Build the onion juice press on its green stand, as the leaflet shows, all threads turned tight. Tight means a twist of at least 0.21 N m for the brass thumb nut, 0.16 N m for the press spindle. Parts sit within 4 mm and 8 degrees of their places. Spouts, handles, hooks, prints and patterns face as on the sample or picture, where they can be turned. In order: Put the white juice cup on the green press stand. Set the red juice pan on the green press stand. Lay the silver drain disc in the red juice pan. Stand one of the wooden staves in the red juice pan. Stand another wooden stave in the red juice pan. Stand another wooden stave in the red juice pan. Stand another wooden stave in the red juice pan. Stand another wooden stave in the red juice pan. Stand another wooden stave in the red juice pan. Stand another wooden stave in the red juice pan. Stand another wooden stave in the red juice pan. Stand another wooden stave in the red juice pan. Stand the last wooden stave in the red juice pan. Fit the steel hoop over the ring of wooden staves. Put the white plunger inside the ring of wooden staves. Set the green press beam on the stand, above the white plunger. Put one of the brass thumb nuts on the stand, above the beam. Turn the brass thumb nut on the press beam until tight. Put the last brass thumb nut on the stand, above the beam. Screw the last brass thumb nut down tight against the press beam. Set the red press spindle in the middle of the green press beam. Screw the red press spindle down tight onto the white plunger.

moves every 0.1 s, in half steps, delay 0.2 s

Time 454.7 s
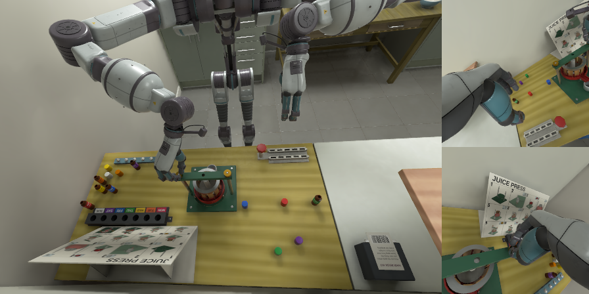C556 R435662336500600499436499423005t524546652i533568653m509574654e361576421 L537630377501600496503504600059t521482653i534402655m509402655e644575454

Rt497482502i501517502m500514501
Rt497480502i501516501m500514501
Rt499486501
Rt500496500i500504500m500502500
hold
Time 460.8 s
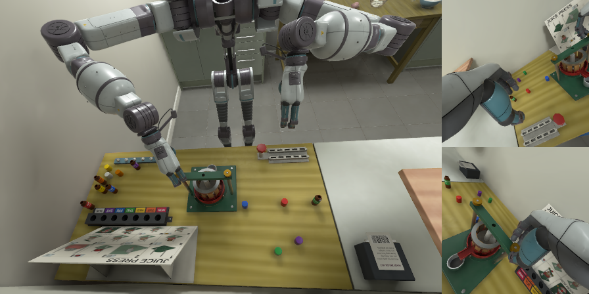C556 R435665336500600501540500408031t522532653i534586655m508581653e342580435 L538639376501600498503502600059t521482653i534402655m509402655e642617446

Rt500500501i500499500m500503501
Rt500499501
Rm501502501
hold
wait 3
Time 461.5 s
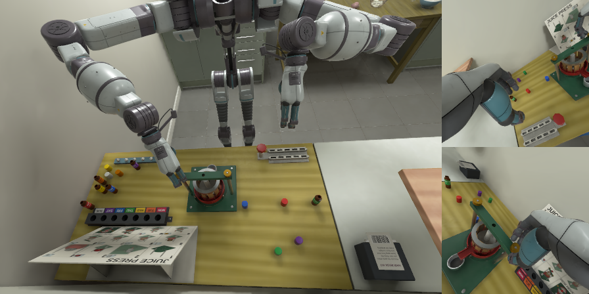C556 R435665336500600501540500408033t522531653i534585655m509585655e342580435 L537639376501600498503502600059t521482653i534402655m509402655e642617446

R500496500
R500492500
R501490498
R501494498
R500496500
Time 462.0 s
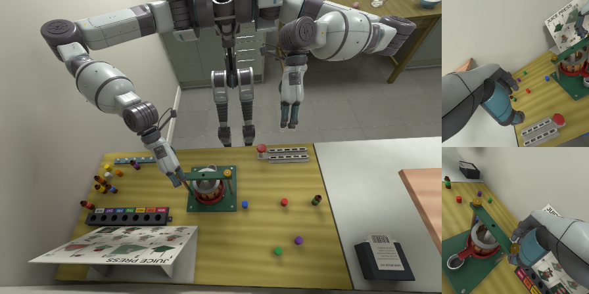C556 R435664336500600501540500408033t522531653i534585655m509585655e342580435 L537639376501600498503502600059t521482653i534402655m509402655e642617446

hold
hold
R500504500
R499508498t500503500i500497500m500498500
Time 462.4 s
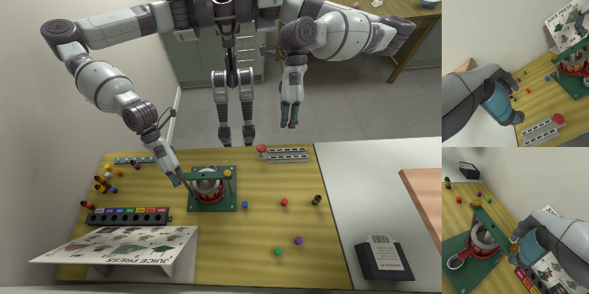C556 R435663336500600501540500408033t522531653i534585655m509585655e342580435 L537639376501600498503502600059t521482653i534402655m509402655e642617446

R499508498t500506500i500494500m500495500
R500504500i500494500m500495500
Rt500505500i500494500m500495500
Rt500500499i500494500m500495500
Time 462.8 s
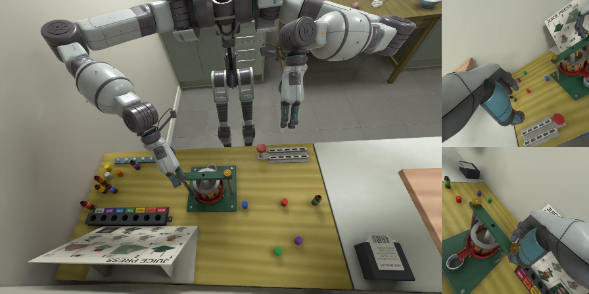C556 R435664336500600501540500408024t522536654i534579655m509580655e342581435 L537639376501600498503502600059t521482653i534402655m509402655e642617446

Ri500494500m500495500
Rt500502499i500498499m500499499
R500500500t501513498i499495498m499496498
Rt502523494i498491496m499492496
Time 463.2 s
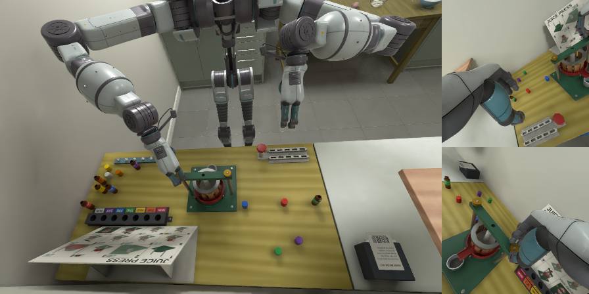C556 R435665336500600501540500408021t521535653i534576655m509577654e342581435 L538639376501600498503502600059t521482653i534402655m509402655e642617446

Rt503529490i498487495m499489495
Rt503527491
Ri498486495m500489495
hold
Ri497487496
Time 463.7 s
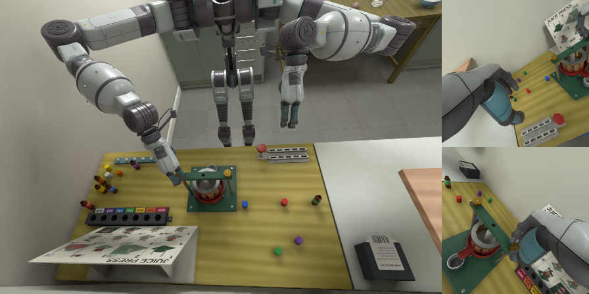C556 R435665336500600501540501408016t522539653i535575654m509576654e342581435 L537639376501600498503502600059t521482653i534402655m509402655e642617446

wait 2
R501498498499508502500
R501498498499518502500
R501500498500528500500
R501500498500534500500e509494490
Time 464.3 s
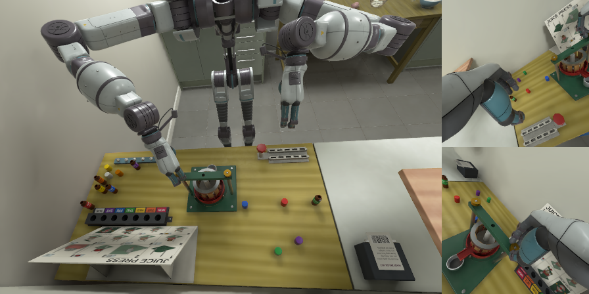C556 R435665336500600501534501406017t521538653i534575655m509576654e343580434 L537639376501600498503502600059t521482653i534402655m509402655e642617446

R499498498498538501500
R499498498498538501500
R499498498500538500500t509527491m499487495
R497498497500538500500e521492479
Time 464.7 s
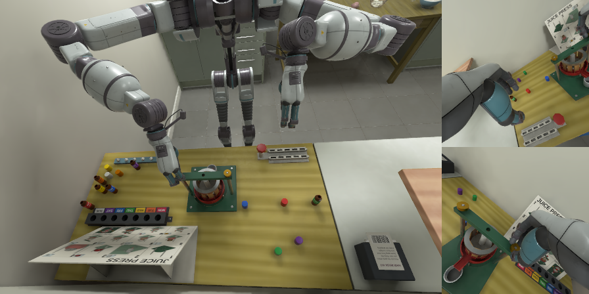C556 R436665336500600500509500400016t515539652i534573654m510578654e345580432 L538639376501600498503502600059t521482653i534402655m509402655e642617446

R495498496499530502500t514526491
R495498496499520502500
R500500500500500500500t516527491m498485494
hold
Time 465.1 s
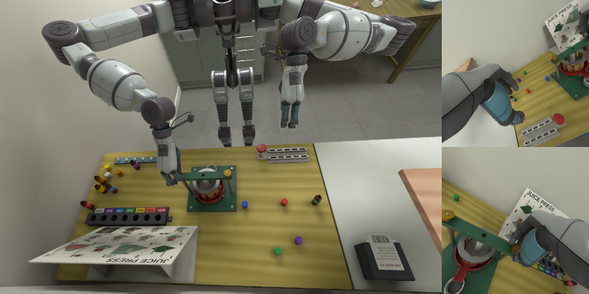C556 R436664336500600500490500401016t513539652i535573654m510578655e348579429 L538639376501600498503502600059t521482653i534402655m509402655e642616446

Rt518527491
hold
Rt519528491
Rt515525492i497489496m499487494
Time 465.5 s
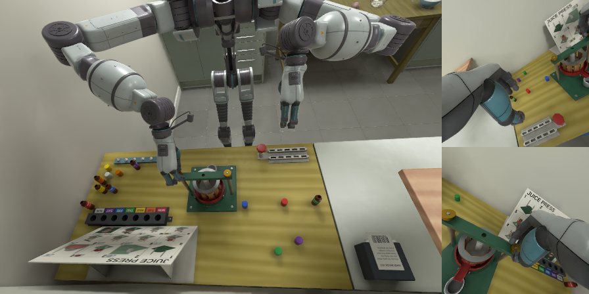C556 R436665336501600500493500400016t514539652i535573654m509578654e347580429 L537639376501600498503502600059t521482653i534402655m509402655e642617446

Rt508511498i498495499m499494498
Rt499500500i500501500m500499500
Rt500499500m500501500 L500498500
hold
Rt502500500i500501500m500501500
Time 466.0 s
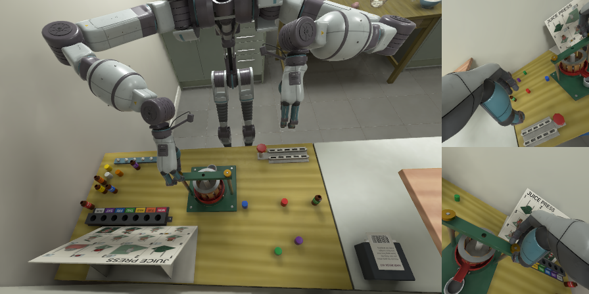C556 R436664336501600500493500400020t512537652i535575655m509579655e347580429 L537639376501600498503502600059t521482653i534402655m509402655e642616446

Rt502499500i500502500m500502500
Rt503495500i500507500m500506500
Rt506491500i500512499m500509499
Rt506491501i499511500m500508500
Rt504495501m500504500
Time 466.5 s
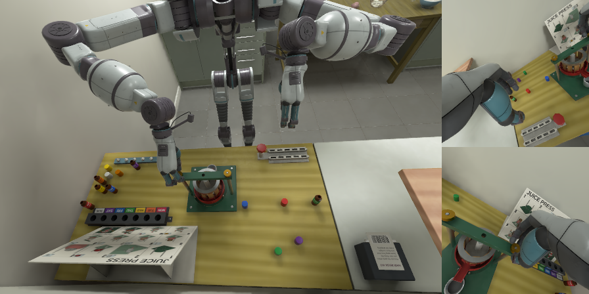C556 R436664336501600500492500400028t515533653i535580655m509584655e347580429 L537639376501600498503502600059t521482653i534402655m509402655e642616446

Rt502499500
Rm500499500
Rt501501500
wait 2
Re502490501
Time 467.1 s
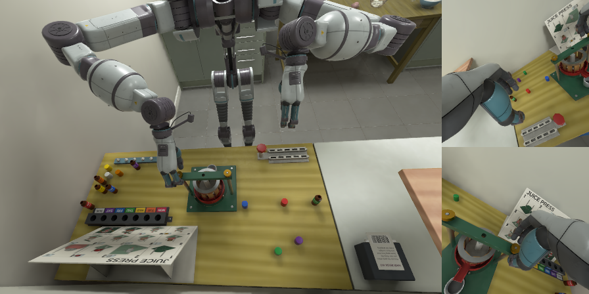C556 R436664336501600500492500400041t521528653i534589655m509588654e347580429 L537639376501600498503502600059t521482653i534402655m509402655e642616446

Re509468498
Re516448496
Re520442496
R500500500e525440495
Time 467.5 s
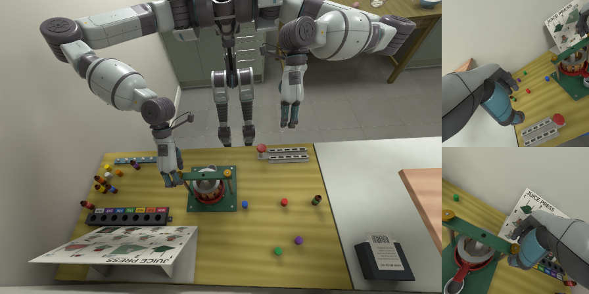C556 R436665336501600500492500400040t521528653i534589655m509588654e349574429 L537639376501600498503502600059t521482653i534402655m509402655e642616446

Re528436496
Re533436493
Re535436494
Re540438493
